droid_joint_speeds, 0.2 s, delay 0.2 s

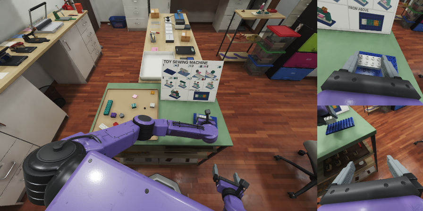R joints 130 135 -14 131 147 -43 -90, 336 -260 799, 82 0 -57, 0 -100 0, 94. L joints 53 -8 90 57 -28 86 71, 604 -83 835, 82 14 -55, 17 -99 0, 63. Torso joints 805. Base. Head 23 54. Camera 118 28 1512, 54 23 -81, 39 -92 0

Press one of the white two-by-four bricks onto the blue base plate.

[0.00, 0.00, 0.00, 0.00, 0.00, 0.00, 0.00, 0.00, -0.03, -0.09, 0.03, -0.23, 0.06, -0.12, 0.02, 0.44, 0.000, 0.000, 0.000, 0.00, 0.00, 0.00]
